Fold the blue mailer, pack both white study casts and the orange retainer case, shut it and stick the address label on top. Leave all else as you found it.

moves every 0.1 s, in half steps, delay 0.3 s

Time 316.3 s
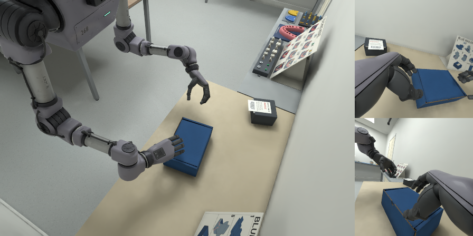C552 R496703369534572560582446519061t515509625i524585626m505585625r486585622l464585609e390665368 L524695426471562427405492530047t515484625i523422625m505422625r486422621l465422609e438665497

R498492473
hold
R500500500
hold
hold
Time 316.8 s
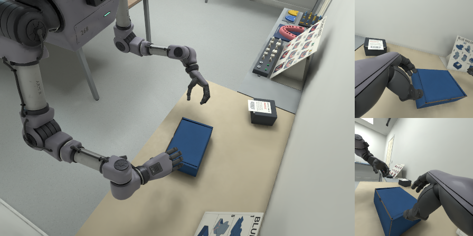C552 R494698353534572561582446519061t515509625i524585626m505585625r486585622l464585609e389661353 L524695426471562427405492530047t515484625i523422625m505422625r486422621l465422609e438665496

hold
R502502499
R504504499500504500500
R507506496500510500500
R511508494501514502500
R513512489503520501500
R517514486502524499500
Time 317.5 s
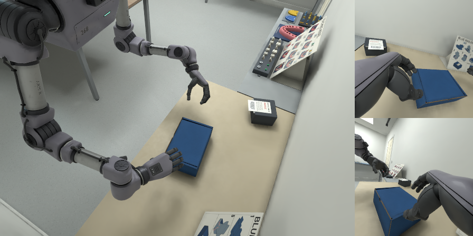C552 R495698352534572560582446518061t515509625i524585626m505585625r486585622l464585609e389661353 L524695426471562427405492530047t515484625i523422625m505422625r486422621l465422609e438665496

R517518482502530499500
R520518477502534499500
R519520473502540499500
R515520468502544499500
R511520461501548497500 L500500500
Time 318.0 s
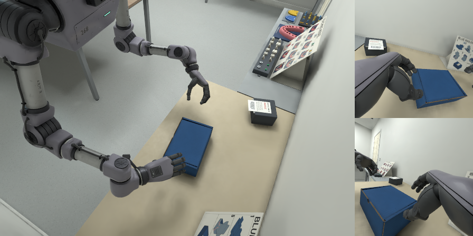C552 R498701350543571555584446504061t515509625i524585626m505585625r486585622l464585609e387662356 L524695426471562427405492530047t515484625i523422625m505422625r486422621l465422609e438665496

R505518456501550496500
R497516451500556494500
R488512449499558490500
R478506446496560489500
R465500442496562487500
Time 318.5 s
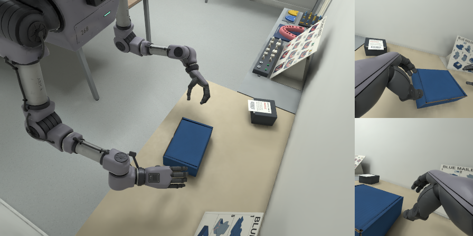C552 R503706340563569535578445469061t515509625i524585626m505585625r486585622l464585609e385663364 L524695426471562427405492530047t515484625i523422625m505422625r486422621l465422609e438665496

R453492446494562483500
R439486448491562480500
R448482456486548483500
R470476466480526490500
R496472474475506495500
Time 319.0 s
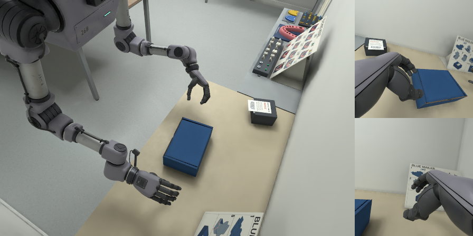C552 R496706324579561496546437437061t515509625i524585626m505585625r486585622l464585609e380664377 L525695426471562427405492530047t515484625i523422625m505422625r486422621l465422609e438665496

R507468483475498495500
R510464493475494495500
R516460503475490495500
R521456512475486495500
R528454522475482495500
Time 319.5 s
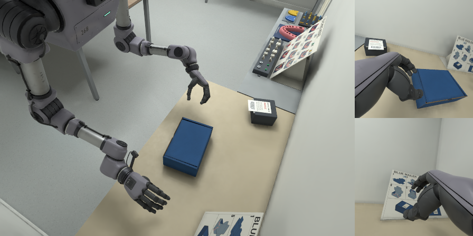C552 R490700315581551471527424441061t515509625i524585626m505585625r486585622l464585609e381665383 L524695426471562427405492530047t515484625i523422625m505422625r486422621l465422609e438665496

R531456532477478495500
R532462542478476497500
R532470548481474500500
R532478553484472503500
R533484557485470505500
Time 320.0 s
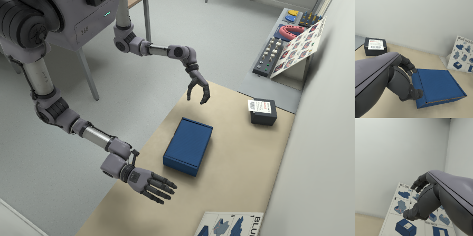C552 R496688319587541472530412463061t515509625i524585626m505585625r486585622l464585609e385665384 L524695426471562427405492530047t515484625i523422625m505422625r486422621l465422609e438665496

R530492562487470506500
R528500560490472507500
R523506560490472509500
R521510558491474511500
R517512553493476511500
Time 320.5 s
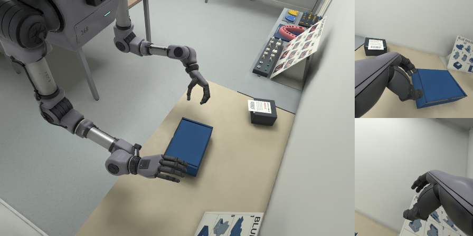C552 R504683334590541488539409484061t515509625i524585626m505585625r486585622l464585609e388666384 L524695426471562427405492530047t515484625i523422625m505422625r486422621l465422609e438665496

R514514550495478510500
R512518544495480512500
R510518537495484512500
R506516532497486509500
R504514526498488507500
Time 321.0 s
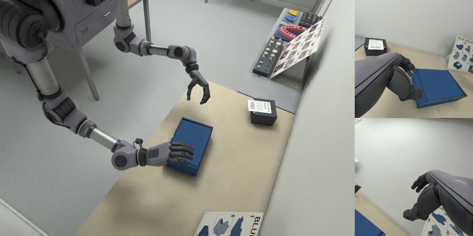C552 R509685347588548502548412498061t515509625i524585626m505585625r486585622l464585609e391666385 L524695426471562427405492530047t515484625i523422625m505422625r486422621l465422609e438665496

R502510518498492507500
R502508512499494504500
hold
R501502502
hold
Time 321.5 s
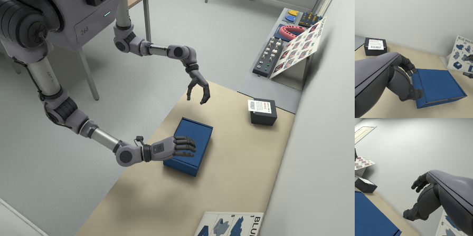C552 R511690357582556512556417508061t515509625i524585626m505585625r486585622l464585609e392666385 L524695426471562427405492530047t515484625i523422625m505422625r486422621l465422609e438665496

hold
hold
hold
R500498500
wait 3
B500502499
B501508498
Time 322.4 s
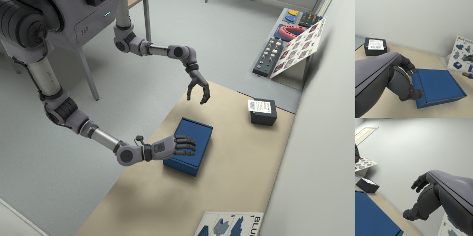C552 R511690358581557513556418509061t515509625i524585626m505585625r486585622l464585609e392666384 L524695426471562427405492530047t515484625i523422625m505422625r486422621l465422609e438665496

B503516495
B505524493
B506532490
B507540488
B508546486
B510552485
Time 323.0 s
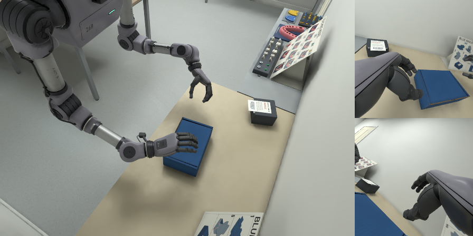C552 R514690362581557512556418508061t515509625i524585626m505585625r486585622l464585609e395666389 L528695430470562427405492531047t515484625i523422625m505422625r486422621l465422609e442665501

B511556484
B512562482
B513566480
B513570479
B514573478
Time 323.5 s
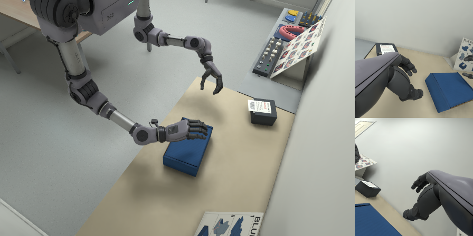C552 R525690378582557507557418505061t515509625i524585626m505585625r486585622l464585609e407666410 L543695445467562429407492536047t515484625i523422625m505422625r486422621l465422609e459665519

B514573478
R499500498 B515575477
B515574478
B514574478
B514572478
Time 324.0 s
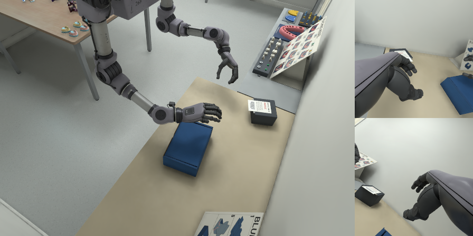C552 R543691400582557501557418501061t515509625i524585626m505585625r486585622l464585609e427666440 L566695465461562432410492543047t515484625i523422625m505422625r486422621l465422609e487665545

B513569479
B513567480
B512562482
R500500500501500502500 B511557483
B510552484
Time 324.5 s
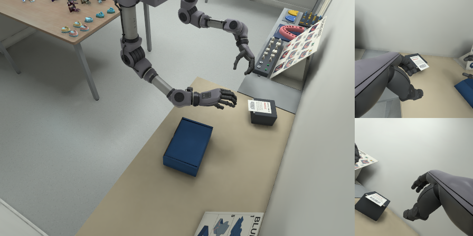C552 R562690420582557495557418496061t515509625i524585626m505585625r486585622l464585609e450666469 L590695483456562435414492550047t515484625i523422625m505422625r486422621l465422609e518665569

B508546486
B507538489
R497500497 B506531491
B504523493
B503516495
